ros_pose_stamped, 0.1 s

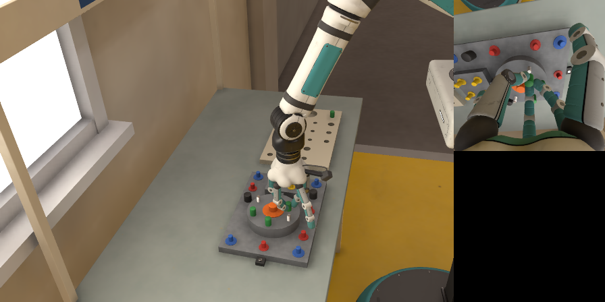R 522 213 113, 0 0 -100, 93 36 0, 11, tips 0 -13 147, 93 -30 143, 8 11 147, -8 12 147, -93 -30 143. Base. Camera 439 1168 942, 20 -80 -56, -98 -19 -8
pose: {position: {x: 0.5219, y: 0.2128, z: 0.1127}, orientation: {x: 0.564, y: 0.826, z: 0.000, w: 0.001}}
gripper: {position: 0.0110}
thumb: {thumb_x: 0.0000, thumb_y: -0.0126, thumb_z: 0.1472}
index: {index_x: 0.0928, index_y: -0.0304, index_z: 0.1427}
middle: {middle_x: 0.0078, middle_y: 0.0110, middle_z: 0.1468}
ring: {ring_x: -0.0084, ring_y: 0.0117, ring_z: 0.1474}
little: {little_x: -0.0934, little_y: -0.0302, little_z: 0.1430}
base: {forward: 0.0000, left: 0.0000, turn_left: 0.000}

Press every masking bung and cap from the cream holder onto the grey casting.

pose: {position: {x: 0.5220, y: 0.2129, z: 0.1068}, orientation: {x: 0.564, y: 0.826, z: -0.007, w: 0.001}}
gripper: {position: 0.0000}
thumb: {thumb_x: 0.0000, thumb_y: -0.0061, thumb_z: 0.1439}
index: {index_x: 0.0937, index_y: -0.0305, index_z: 0.1423}
middle: {middle_x: 0.0049, middle_y: 0.0071, middle_z: 0.1438}
ring: {ring_x: -0.0052, ring_y: 0.0064, ring_z: 0.1442}
little: {little_x: -0.0940, little_y: -0.0304, little_z: 0.1427}
